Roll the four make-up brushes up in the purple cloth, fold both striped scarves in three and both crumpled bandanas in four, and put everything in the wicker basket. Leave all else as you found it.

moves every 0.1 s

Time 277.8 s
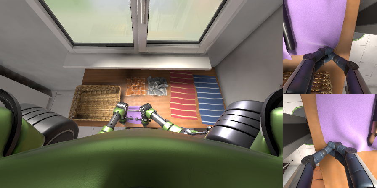C568 R508755283500600500504500600000t500497645i512502646m488502646e561656248 L462756287500600500490500400000t500503645i512498646m488497646e438655236 E500569

R500500500 L500499499
R500497500 L500496499
R501495499 L500494499t500481489
R501492500 L500493500
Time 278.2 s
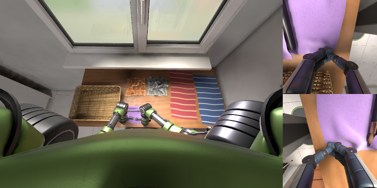C569 R508755283500600500504500600000t500499645i512502646m488502646e561656247 L462755287500600500491500400000t500501644i512498646m488498646e438654235 E500569

R501492500 L500492500
R500492501 L500492501
R500493501 L500492501
R500493501 L500494501
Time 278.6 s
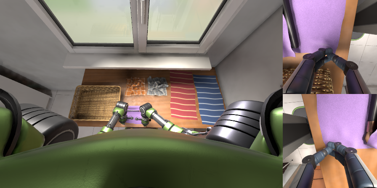C568 R508752283500600500504500600000t500499645i512502646m488502646e562656246 L462752287500600500491500400000t500501644i512498646m488498646e438654234 E500569

R500495501 L500495501
R500497500 Lt500502500i500499500m500500501
hold
Lt500501500
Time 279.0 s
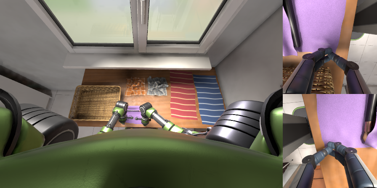C568 R508751284500600500504500600000t500499645i512502646m488502646e562656246 L462751288500600500491500400000t500504645i512497646m488497647e438654234 E500569

Lt500497499i500502499m500502499
Lt500499500i500501500m500500499
Rt500496501i500502501m500502501
Rt500495501i500503501m500503501 L501500499t500500499i500500499
Li500500499
hold
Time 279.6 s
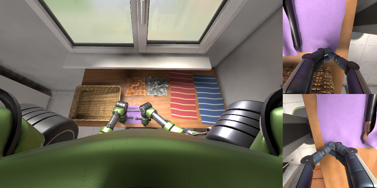C568 R508751284500600500504500600000t500495646i512504647m488504647e562656246 L463751288500600500491500400000t500504645i512497646m488496646e438654234 E500569

Rt500500499i500500499 Lt500498500i500502500m500502500
Rt500501499m500500499 Lt500498500
Rt500502499i500499499m500499499
R500500499t500499500i500501500m500501500 Lt500500499i500499499m500499499
R500500498499501500500t500493501i500507501m500507501 L500500499t500508500i500492500m500492500
R500500497498501500500t500486501i500514501m500514501 L500500498499500500500t500515500i500485500m500485500
R500500497498501500500t500486500i500514500m500515500 L500500496498500500500t500515501i500485501m500485501
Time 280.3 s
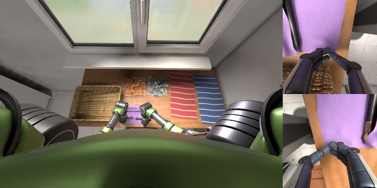C568 R508751283500600500505500600000t500491645i512507646m488507647e562656246 L463751288500600500491500400000t500508645i512493646m488493646e438654234 E500569

R500500497498501500500i500510500 L501500496497500500500
R500501497498501500500 L501500496
R500501497t500498500m500502500
Lt500501500
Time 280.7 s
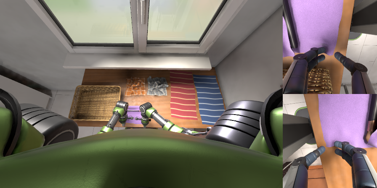C568 R508751282500600497506503600023t500479645i512519647m488520647e561656246 L463751286500600497491497400023t500520646i512481647m488481647e438654235 E500569

hold
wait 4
R500501500 L500501500
R500502500 L500503500
R499504501 L500505500
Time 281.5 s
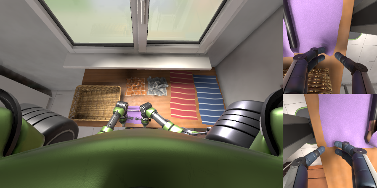C568 R508752282500600497506503600024t500479645i512520647m488520647e561656247 L463751286500600497491497400024t500521646i512480647m488480647e438654235 E500569

R499506501499500500500 L500507500499501500500
R499507501 L500507500
R499508501 L499507500
R499507501 L499506501500501500500
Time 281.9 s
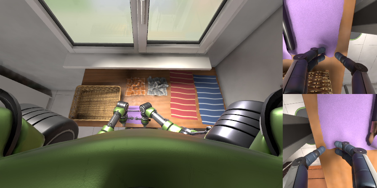C569 R507754283500600496506504600024t500479645i512520647m488520647e560656248 L463754286500600496490496401024t500521646i512480647m488480647e439655237 E500569

R499505501 L500505500
L500503500
hold
hold
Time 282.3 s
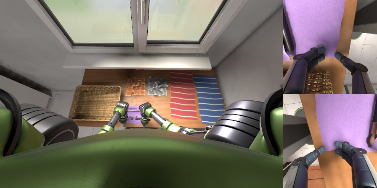C569 R507755283500600496506504600024t500479645i512520647m488520647e559656249 L463755287500600496489496401024t500521646i512480647m488480647e439655237 E500569

hold
R500501499
R500502499 L500501499
R500502499 L500502499m500499500
R501503499 L500503499
L500503499
R501502499 Li500499500
Ri500502501
Rm500501501
Li500498501m500498501
Lm500497501
Rm500502501
Ri500503501
Rt500503501i500498501m500497501 Lt500496500i500502501m500502501
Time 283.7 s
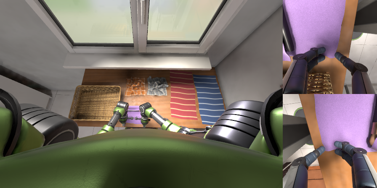C568 R507755283500600496506504600023t500479645i512519646m488519646e559656249 L463755287500600497489497401023t500521646i512481646m488481646e439655238 E500569

Rt500504500i500496500m500496500 Lt500495500i500504501m500503501
Rt500505500m500495500 Lt500495500m500504501
Rt500506500i500495500m500495500 L500501498t500495500i500505500m500504500
Rt500505500m500496500 Lt500495500i500505500m500504500
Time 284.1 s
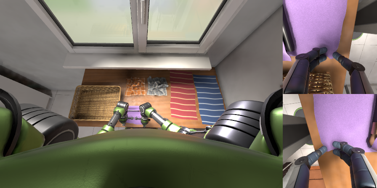C569 R507755283500600496506504600012t500485646i512514646m488514646e559656249 L463755287500600497489497401012t500515646i512486646m488485646e439655237 E500569

Rt500505500i500496501m500496501 Lt500495500i500505500m500504500
R500502498t500505500i500496501m500496501 L500502498t500495500i500505500m500504500
Rt500505500i500496501m500496501 Lt500495500i500505500m500504500
Rt500505500i500495500m500495500 Lt500495500i500505500m500504500
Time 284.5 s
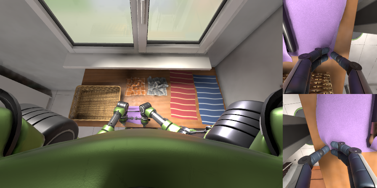C568 R507755283500600496506504600001t500491646i512510647m488509647e559656249 L463755287500600497489497401002t500510646i512491647m488490646e439655238 E500569

Rt500505500i500495500m500495500 Lt500494499i500505500m500504500
Rt500505500i500495500m500495500 Lt500494500i500505500m500504501
Ri500495500m500495500 Lt500495500i500505500m500504500
Rt500502499i500499500m500494500 L499502499t500495500i500505500m500505500
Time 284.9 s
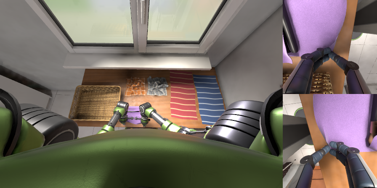C568 R507755283500600496506504600000t500492647i512508647m488505647e559656249 L463755287500600496489496401000t500505646i512494647m488493647e439655238 E500569

Rt500508497i500495498m500495498 Lt500499500i500506500m500506500
R501502499t500516492i500488495m500489495 Lm500506499
Rt500523487i500483492m500485491 L499502499t500493497i500505498m500505498
R501502499t500524486i500482491m500484491 Lt500484492i500510494m500510494
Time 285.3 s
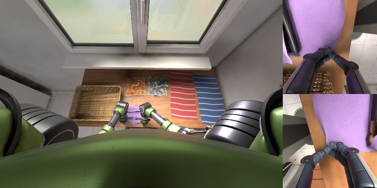C568 R507755283500600496506504600000t500496645i512506646m488501645e559656249 L463755287500600496489496401000t500505646i512497647m488495648e439655238 E500569

Lt500477487i500516491m500516491
Rt500521488 Lt500477487i500517491m500517491
R501502499
L500501499
L500502499
hold
hold
hold
R501503499 L500502499
hold
R501502499
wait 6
R501499500 L500500499
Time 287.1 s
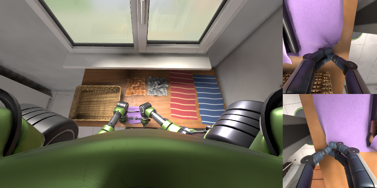C568 R507756283500600496506504600000t500496645i512506646m488500645e559656249 L463756287500600496489496401000t500501645i512498646m488497646e439655238 E500569

R501496500501500500500 L500496500501499501500
R500491501502500500500 L500491501
R500486502503499500500 L500486502502498500500
R500482503504499500500 L500483504503498500500
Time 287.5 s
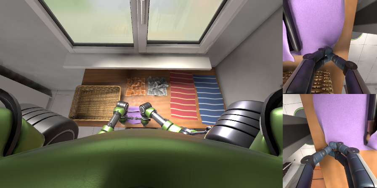C569 R507754283500600497506503600000t500496645i512506646m488500645e560656248 L463754287500600497490497401000t500500644i512498646m488497646e438655236 E500569

R500480504504499500500 L500482505503498500500
R500480505504499500500 L500483505503498500500
R500480507504499500500 L501484506
R500481509503500500500 L501485507502500500500
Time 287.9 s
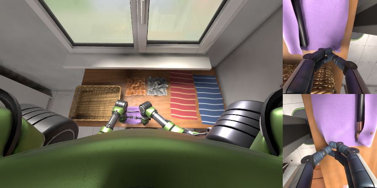C568 R507746286500600503504497600000t500497645i512506646m488500645e563656245 L462747289500600501492501400000t500500644i512498646m488497646e437654233 E500569

R501481510503500499500 L501485509503500500500t500505501i500498500m500499501
R501482511 L500486510503500501500
R501483512503500500500 L500487510503500501500
R501485513 L500488511t500498499i500502499m500502499
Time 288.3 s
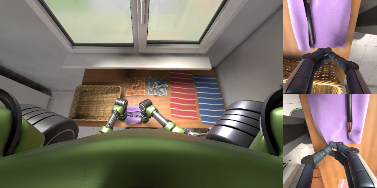C568 R507740289500600505504495600000t500497645i512506646m488500645e563656244 L463742293499600504492504400000t500505645i512496646m488496647e437654233 E500569

R501486514503500500500 L501489511502500500500t500497499i500503499m500503499
R500487516 L501489513502500500500t500499500i500501500m500501500
R500487517502500500500 L501490514502500500500
R501489518502500500500 L501491516502500500500t500501500m500500499
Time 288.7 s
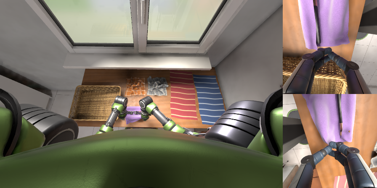C568 R508736294500600508504492600000t500497645i512506646m488500645e562656245 L463739296499600506492506400000t500504645i512496647m488496647e438654234 E500569

R501491519 L501493517502500500500i500500499
R501493519502500499500 L501494517502500500500i500500499
R501495519 L501496516t500499500i500501500m500501500
R501497520 L501497516t500498499i500502500m500502500
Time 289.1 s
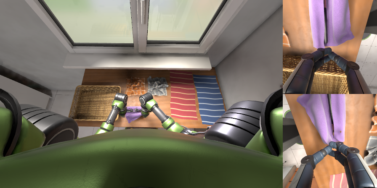C569 R508733301500600510504490599000t500497645i512506646m488500645e560656247 L463737303500600508492508401000t500505645i512496646m488496646e440655237 E500569

R501498520 L500498516
R501499521 L501498517t500499500i500501500m500501500
R501500520 L501499517
R501500521t500519489 L501501517
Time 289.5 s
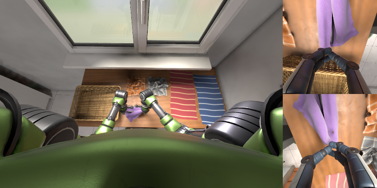C569 R508732309501599510504490599000t500497645i512506646m488500645e556656251 L463736309499600508492508401000t500505645i512496647m488496647e441656242 E500569

R501502520 L501503517t500500499i500500499m500500499
R501503519499500500500 L501504516t500501500
R501504517 L501504515500500500500t500499500
R500503514 L501503511499500500500t500498499i500502499m500502499
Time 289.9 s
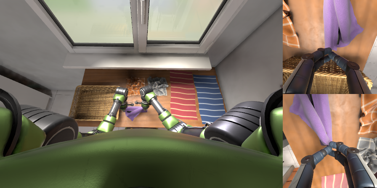C569 R509733316501600509504491600000t500497644i512506646m488500645e553656257 L464737314500600508492508401000t500505645i512496646m488496646e443656248 E500569

R500503510 L500502508i500502500
L500501504m500502500
R501501502
hold
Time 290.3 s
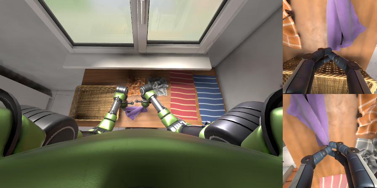C569 R509734318501600509504491600000t500497644i512506646m488500645e552656259 L464738317500600507492507401000t500505645i512496647m488496647e444656250 E500569

Lt500499500
hold
Li500501500m500501500
hold
Lt500499500i500500499m500500499
hold
hold
Li500501500m500501500
Lt500499499
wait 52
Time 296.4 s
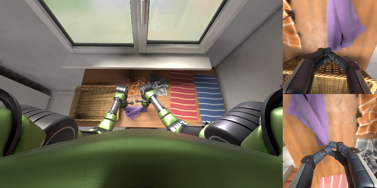C569 R509734318501600509504491600000t500497644i512506646m488500645e552656259 L464738317500600507492507401000t500505645i512496647m488496647e444656250 E500569

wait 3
L501499495500499500500
L502499490499497500500t500505500i500495500m500495500
L503499483499495500500t500512500i500489500m500489500
L505499479499493499500t500514501i500486500m500486500
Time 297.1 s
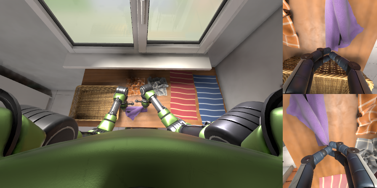C569 R509734318501600509504491600000t500497644i512506646m488500645e552656259 L464738315499600506494506400000t500507645i512494646m488494646e443656248 E500569

L507500475499491499500
L509501474498490499500
L512504473498490500500t500502500
L514505474497489500500
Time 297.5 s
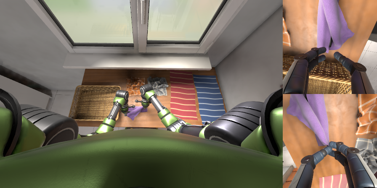C569 R509734318501600509504491600000t500497644i512506646m488500645e552656259 L466738307499600505505505400019t500519646i512482647m488482647e441656243 E500569

L516508475497489500500
L518510477497489499500
L518512479497490499500
L517513480497490499500
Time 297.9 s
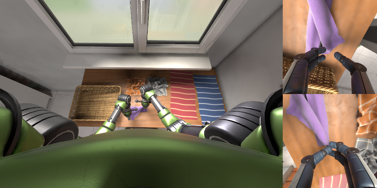C569 R509734318501600509504491600000t500497644i512506646m488500645e552656259 L473742298499600501519501402021t500519646i512482647m488482647e439655240 E500569

L515515484498491499500
L513517486498492500500
L510516490499494500500
L508513493499496500500
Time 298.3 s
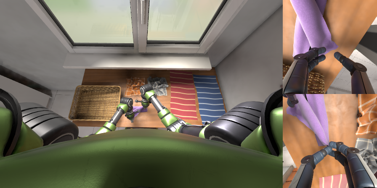C569 R509734319501600509504491600000t500497644i512506646m488500645e552656259 L478747293499600498528499404021t500519646i512482647m488482647e439655241 E500569

L504508496
L502504498500499499500
L501501499
hold
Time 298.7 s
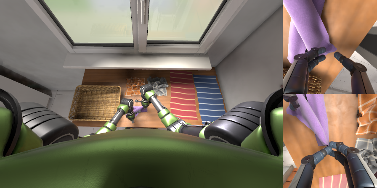C569 R509734318501600509504491600000t500497644i512506646m488500645e551656259 L478749292499600498530498405021t500519646i512482647m488482647e439655241 E500569

hold
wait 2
R500499498 L500501499
R500500497 L500502499500501500500
R499500495 L500505499500502500500
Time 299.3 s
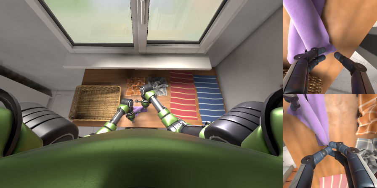C569 R509734318501600509504491600000t500497644i512506646m488500645e552656259 L479750292500600498530498405021t500519646i512482647m488482647e439655241 E500569

R499501494 L500506500500503500500
R499501493 L500508500500503500500
R499501493 L500508500500503500500
R499501493 L500508500500503500500
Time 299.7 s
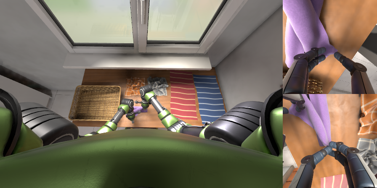C569 R508735316501600509504491600000t500497644i512506646m488500645e552656258 L479753293500600498526498404021t500519646i512482647m488482647e440656243 E500569

R499501494 L500508500500503500500
R500501495 L500506500
R500500496 L500505499500502500500
R500500497
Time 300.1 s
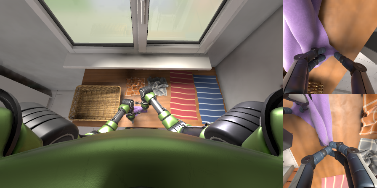C569 R508735315501600509504491600000t500498644i512506646m488500645e553656257 L478755293500600498524498403021t500519646i512482647m488482647e440656245 E500569

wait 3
L500500500
L500501500
L501502499
L501503499
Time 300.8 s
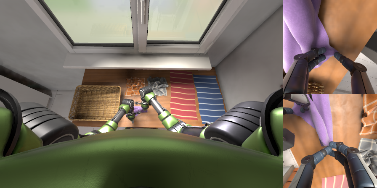C569 R508735315501600509504491600000t500498644i512506646m488500645e553656257 L479755293500600498523498403020t500519646i512482646m488482646e441656245 E500569

hold
L500502499i500499501
Li500498501m500498501
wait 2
Lt500497500i500501501m500501501
Lt500495500i500504501m500504501
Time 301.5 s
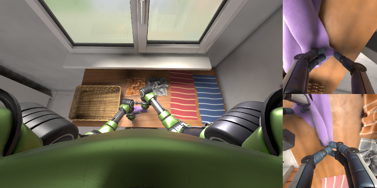C569 R508735315501600509504491600000t500498644i512506646m488500645e553656257 L479755293500600498523498403018t500518646i512483646m488483646e441656246 E500569

Lt500495500
L500502498t500495500i500505500m500505500
Lt500495500i500505500m500505500
Lt500495500i500505500m500505500
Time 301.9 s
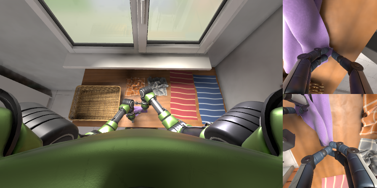C569 R508735315501600509504491600000t500498644i512506646m488500645e553656257 L479755293500600498523498403006t500512646i512489646m488489646e441656245 E500569

Lt500495500i500504500m500505500
Lt500495500i500504500m500505500
Lt500495500i500504500m500505500
Lt500495500i500504500m500505500
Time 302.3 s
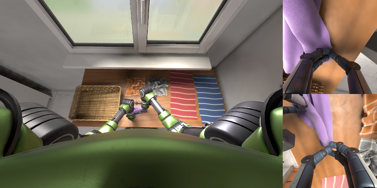C569 R508735315501600509504491600000t500498644i512506646m488500645e553656257 L479755293500600498523498403000t500507646i512494646m488493647e441656246 E500569

Lt500499500i500505500m500505500
L499502498i500505500m500501499
L499502498t500496498i500502499m500503498
Lt500487494i500507496m500509496
Lt500481490i500512493m500515493
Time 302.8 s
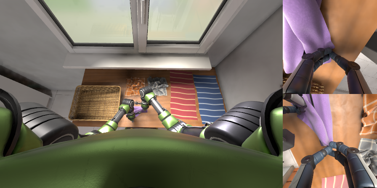C569 R508735315501600509504491600000t500498644i512506646m488500645e553656257 L479755293500600498523498403000t500507646i512496646m488493647e441656245 E500569

Lt500477487i500516491m500518491
Li500515492
L500501499t500483490m500514493
hold
L500502499
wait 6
L500500499
L500499499
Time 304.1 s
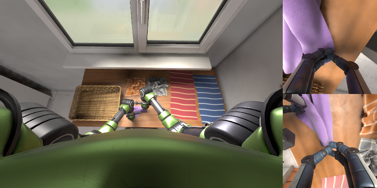C569 R508735315501600509504491600000t500498644i512506646m488500645e553656257 L478756293500600498523498403000t500501643i512498645m488497645e441656246 E500569

L500497499
L500494499
L500492499501500500500
L500492500
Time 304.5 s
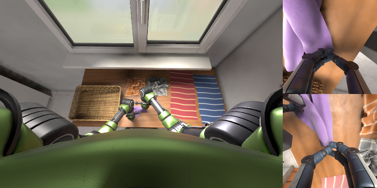C569 R508735315501600509504491600000t500498644i512506646m488500645e553656256 L478754293500600498523498403000t500501643i512498645m488497645e440656244 E500569

L499492500501501500500
L498492500501502500500
L498492500501502500500
L498493501501502500500
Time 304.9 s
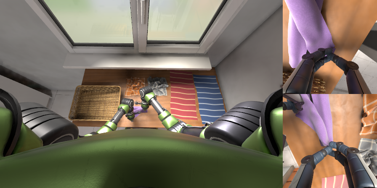C569 R508735315501600509504491600000t500498644i512506646m488500645e553656257 L478751293500600499522499402000t500501643i512498645m488497645e440656243 E500569

L498495501
L498496501501501500500
hold
Lt500486492i500512494m500512494
